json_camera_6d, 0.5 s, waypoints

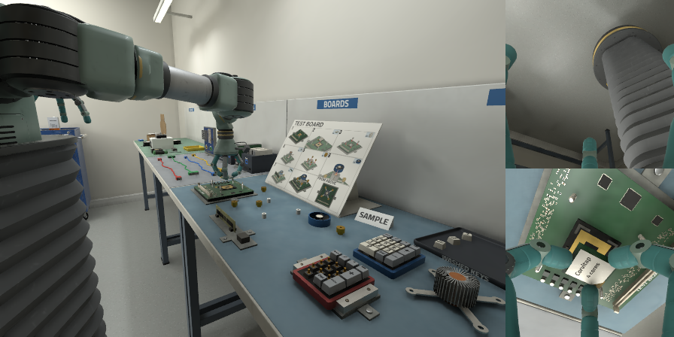R -97 35 943, 2 98 21, -87 12 -48, 39, tips 0 -27 132, 24 14 132, -24 14 132. L -587 -150 754, 1 98 22, 100 0 -1, 142, tips 0 82 147, 71 -41 147, -71 -41 147. Base. Camera 300, -1 -97 -22
{"right": {"position": [-0.097, 0.035, 0.943], "rotation": [0.490, 0.174, -0.854, -0.872, 0.117, -0.476], "gripper": 0.039, "thumb": [0.000, -0.027, 0.132], "index": [0.024, 0.014, 0.132], "middle": [-0.024, 0.014, 0.132]}, "left": {"position": [-0.587, -0.150, 0.754], "rotation": [0.005, -0.220, 0.975, 1.000, -0.004, -0.006], "gripper": 0.142, "thumb": [0.000, 0.082, 0.147], "index": [0.071, -0.041, 0.147], "middle": [-0.071, -0.041, 0.147]}, "base": [0.000, 0.000, 0.000]}

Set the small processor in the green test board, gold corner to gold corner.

{"right": {"position": [-0.097, 0.049, 0.947], "rotation": [0.494, 0.164, -0.854, -0.869, 0.118, -0.480], "gripper": 0.024, "thumb": [0.000, -0.025, 0.131], "index": [0.021, 0.013, 0.131], "middle": [-0.022, 0.013, 0.132]}, "left": {"position": [-0.587, -0.150, 0.754], "rotation": [0.005, -0.220, 0.975, 1.000, -0.004, -0.006], "gripper": 0.142, "thumb": [0.000, 0.082, 0.147], "index": [0.071, -0.041, 0.147], "middle": [-0.071, -0.041, 0.147]}, "base": [0.000, 0.000, 0.000]}
